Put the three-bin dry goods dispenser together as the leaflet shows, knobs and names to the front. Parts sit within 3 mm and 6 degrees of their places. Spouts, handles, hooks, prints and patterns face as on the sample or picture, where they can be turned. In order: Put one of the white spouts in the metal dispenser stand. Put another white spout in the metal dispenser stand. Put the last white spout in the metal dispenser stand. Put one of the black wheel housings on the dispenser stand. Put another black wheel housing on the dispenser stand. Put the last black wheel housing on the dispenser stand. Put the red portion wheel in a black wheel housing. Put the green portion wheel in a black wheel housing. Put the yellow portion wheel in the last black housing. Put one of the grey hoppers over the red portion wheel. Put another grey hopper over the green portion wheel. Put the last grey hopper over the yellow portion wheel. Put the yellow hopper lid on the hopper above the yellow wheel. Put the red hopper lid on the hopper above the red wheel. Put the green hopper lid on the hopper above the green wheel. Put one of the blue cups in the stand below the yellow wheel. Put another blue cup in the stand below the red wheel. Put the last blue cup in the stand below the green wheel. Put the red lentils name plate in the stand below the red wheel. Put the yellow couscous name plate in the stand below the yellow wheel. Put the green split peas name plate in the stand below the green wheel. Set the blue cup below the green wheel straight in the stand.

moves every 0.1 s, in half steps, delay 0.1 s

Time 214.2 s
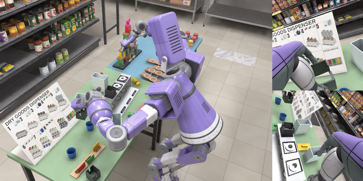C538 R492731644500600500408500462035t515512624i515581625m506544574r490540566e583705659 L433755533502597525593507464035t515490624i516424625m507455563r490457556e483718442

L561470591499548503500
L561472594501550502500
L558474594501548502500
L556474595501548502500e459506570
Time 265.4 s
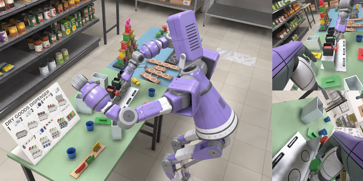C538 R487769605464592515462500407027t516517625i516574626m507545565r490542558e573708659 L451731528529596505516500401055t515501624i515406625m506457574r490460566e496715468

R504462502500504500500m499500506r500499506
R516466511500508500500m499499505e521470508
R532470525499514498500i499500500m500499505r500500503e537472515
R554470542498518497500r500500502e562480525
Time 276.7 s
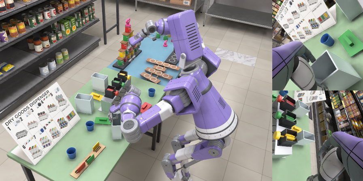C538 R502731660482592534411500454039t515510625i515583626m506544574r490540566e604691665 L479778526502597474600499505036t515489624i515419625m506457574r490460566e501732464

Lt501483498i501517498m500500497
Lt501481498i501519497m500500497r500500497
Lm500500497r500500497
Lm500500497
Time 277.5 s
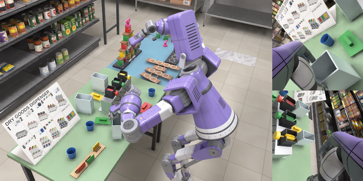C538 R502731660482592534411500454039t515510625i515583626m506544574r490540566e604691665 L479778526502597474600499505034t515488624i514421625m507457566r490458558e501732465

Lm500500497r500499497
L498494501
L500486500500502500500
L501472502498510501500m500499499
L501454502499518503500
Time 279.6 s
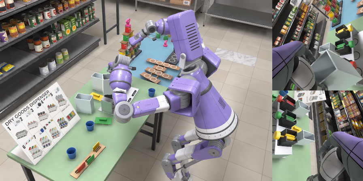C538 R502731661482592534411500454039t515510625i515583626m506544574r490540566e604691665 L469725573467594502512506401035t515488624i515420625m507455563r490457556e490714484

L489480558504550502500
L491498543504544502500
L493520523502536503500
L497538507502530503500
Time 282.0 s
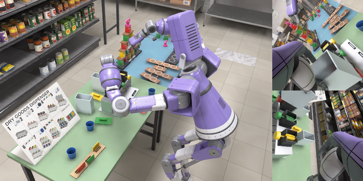C538 R502731661482592534411500454039t515510625i515583626m506544574r490540566e604691665 L465736588475596511464501407035t516488624i516421625m507455563r490457556e487720499

hold
hold
hold
L500502500t500491499i500509499
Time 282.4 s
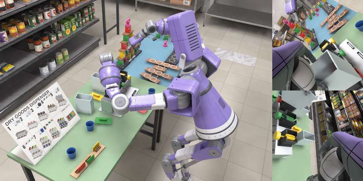C538 R502731660482592534411500454039t515510625i515583626m506544574r490540566e604691665 L466736588475596511464501407035t516488624i516421625m507455563r490457556e487720499

Lt499500500i500501500
Lt500501500i500499500
L500500500t500501500i500498500
L500490500t500502500i500498500
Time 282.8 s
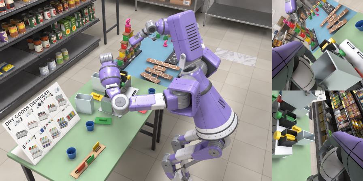C538 R502731660482592534411500454039t515510625i515583626m506544574r490540566e604691665 L466736588474596511464501407038t515490624i515418625m507455563r490457556e487720498

L500476500t500503500i500498500
L500454500t500508500i500492500m500501504r500502504e498472508
L500442500t500511500i500487500m500501506r500503506e497462511
L500448500m500500506r500503507
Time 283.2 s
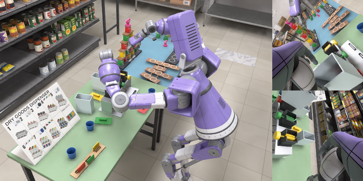C538 R502731660482592534411500454039t515510625i515583626m506544574r490540566e604691665 L465726588474596511464501407052t515499624i515408626m507456567r490459560e487714500

L500464500t500505500m500500506r500501506
L500480500m500500505
L500494500m500501504r500500503
hold
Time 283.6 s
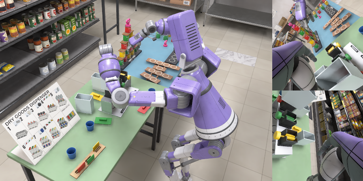C538 R502731660482592534411500454039t515510625i515583626m506544574r490540566e604691665 L465722588474596511464501407057t515502624i515405625m507457573r490460566e487712501

Lm500500501
B501501499
B506504493
B516510483
B528517471
B540522460
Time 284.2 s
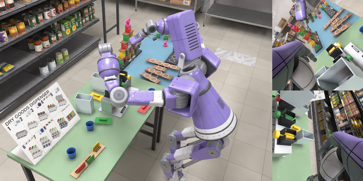C538 R502730665483592535409499458039t515510625i515583626m506544574r490540566e603691665 L461721594475596512459501409057t515502624i515405625m507456574r490460566e478712507

B548526451
L495502503 B551529447
B552530445
B550528448
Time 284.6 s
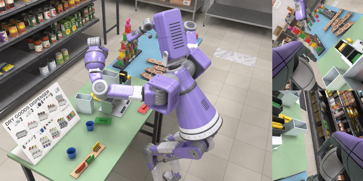C538 R496731680489592537404500473039t515510625i515583626m506544574r490540566e598691663 L445722616477596516445501416057t515502624i515405625m507456574r490460566e449712527

B546526452
B539522460
B530517469
L503498498500500500500 B517510482
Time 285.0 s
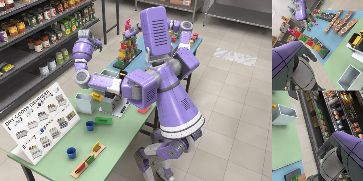C538 R494731691494592538401500485039t515510625i515583626m506544574r490540566e593691663 L436722634479596518436501423057t515502624i515405625m507456574r490460566e428712547

B506503493
R508498497500500500500
R504498500
hold
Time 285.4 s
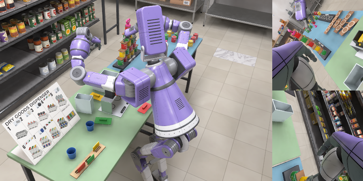C538 R496731693495592538401500487039t515510625i515583626m506544574r490540566e593691663 L436722638480596519434501425057t515502624i515405625m507456574r490460566e427712549

hold
hold
hold
L500502500
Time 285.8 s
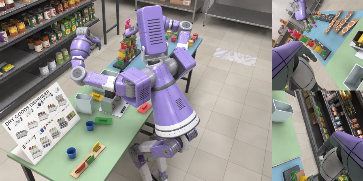C538 R495731693495592538401500487039t515510625i515583626m506544574r490540566e593691663 L436722637480596519434501425057t515502624i515405625m507456574r490460566e427712549

L500510500498498497500
L503522501494496494500
L505546504490490487500
L508566505485486483500
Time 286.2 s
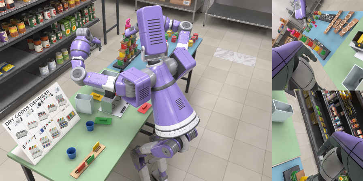C538 R495731693495592538401500487039t515510625i515583626m506544574r490540566e593691663 L436725637483597515436501423057t515502624i515405625m507456574r490460566e427714550

L510590505481482477500
L510606505479480470500
L508614505479478466500
L506610506480478468500e510548501
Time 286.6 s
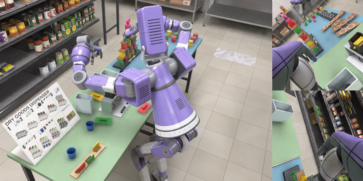C538 R495731693495592538401500487039t515510625i515583626m506544574r490540566e593691663 L439746638501600500448501415057t515502624i515405625m507456574r490460566e428725551

L504598502483482473500
L501580502489486479500
L498554501493490485500
L497534499496494493500
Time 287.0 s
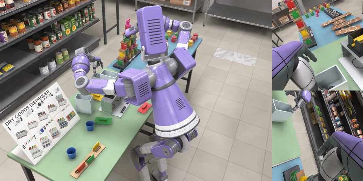C538 R495731693495592538401500487039t515510625i515583626m506544574r490540566e593691663 L440767638523597490460500408057t515502624i515405625m507456574r490460566e431733551

L500514500
hold
hold
hold
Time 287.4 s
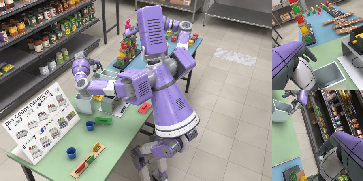C538 R495731693495592538401500487039t515510625i515583626m506544574r490540566e593691663 L440769638524597489461500408057t515502624i515405625m507456574r490460566e431734551

L498510501t500494500i500505500
L499520503
L501530502i500505500
L500532500t500495500i500505500
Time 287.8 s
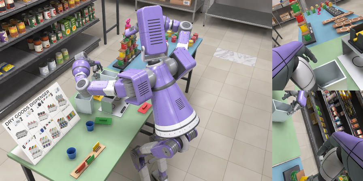C538 R495731693495592538401500487039t515510625i515583626m506544574r490540566e593691663 L440774639523597489461499408049t515496624i515410625m507456574r490460566e432736551

L500530500t500495500i500505500
L500522500t500495500i500505500
L500512500t500495500i500505500
Lt500496500i500505500
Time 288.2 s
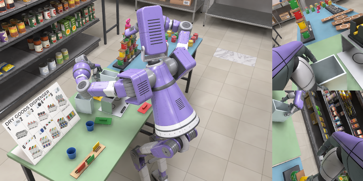C538 R495731693495592538401500487039t515510625i515583626m506544574r490540566e593691663 L440778639524597490461500408041t515491624i515415625m507456574r490460566e432738551

Lt500496500i500505500
Lt500496500i500505500
Lt500501500i500501500
Lt500494500i500506500r500500499
Lt501487499i501512499m500500497r500500497
Lt501481498i501517498
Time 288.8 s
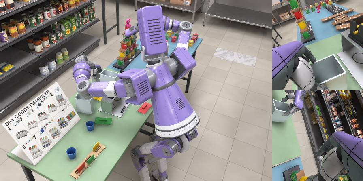C538 R495731693495592538401500487039t515510625i515583626m506544574r490540566e593691663 L440778639523597490461500408036t515489624i515420626m507456573r490460565e432738551

L500498500m500500497r500500497
L500490500t501481498i502518497m500500497r500500497
L500478500502500499500i502519497m500500497
L500456500503500501500m500500497r500500497
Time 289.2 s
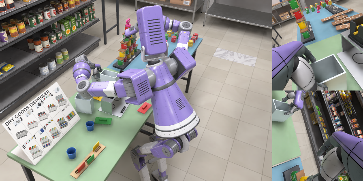C538 R495731693495592538401500487039t515510625i515583626m506544574r490540566e593691663 L440776639524597490461500408035t515488624i515420625m507456569r490460561e432737551

L502434499m500500497r500499497e489468497
L505408497503500501500e485456495
L511392491504500502500m500500497r500499497
L524386478506500501500
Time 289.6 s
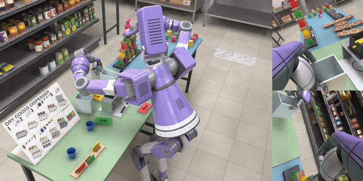C538 R495731693495592538401500487039t515510625i515583626m506544574r490540566e593691663 L442754637522597493461502408035t515488625i515421625m507456565r490459557e429729550

L541386463506500501500
L552392451504500502500m500499498r500499499
L561400446504500502500e484460463
L566408443506500501500
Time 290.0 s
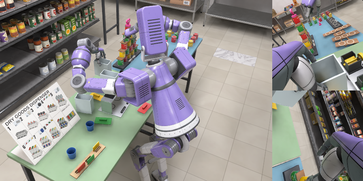C538 R495731693495592538401500487039t515510625i515583626m506544574r490540566e593691663 L452734628520598496461504408035t515488625i515421625m507455563r490458556e426721543

L568416439506500501500
L568438439506500501500
L562464445
L555496452503500501500
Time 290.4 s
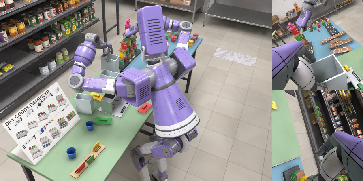C538 R495731693495592538401500487039t515510625i515583626m506544574r490540566e593691663 L469720614518598500461508408035t515488625i515421625m507455563r490458556e424715536

L545524463503500501500
L534536472
L522536482502500499500e498510471
L511530491e499510479
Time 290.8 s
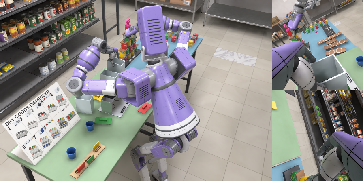C538 R495731693495592538401500487039t515510625i515583626m506544574r490540566e593691663 L475728608518598502462509408035t515488625i515421625m507455563r490458556e423718530

L502526496
L500514500500500500500
hold
hold
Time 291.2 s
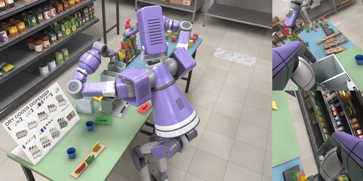C538 R495731693495592538401500487039t515510625i515583626m506544574r490540566e593691663 L476731608518598502462509408035t515488625i515421625m507455563r490458556e423720528

L500506500501500502500
L502514499500498504500
L501514497
L501510497
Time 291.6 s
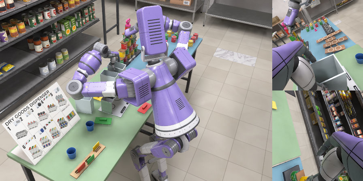C538 R495731693495592538401500487039t515510625i515583626m506544574r490540566e593691663 L476733608516599503462509408035t515488625i515421625m507455563r490458556e424721528

L502508496
L504504495
L506500494
L504500495
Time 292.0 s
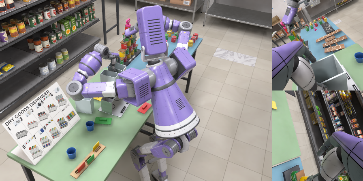C538 R495731693495592538401500487039t515510625i515583626m506544574r490540566e593691663 L477734607516599502462509408035t515488625i515421625m507455563r490458556e424721527

L500504500496500498500
L495506510491502496500
L490508522484502493500
L486508527480500491500
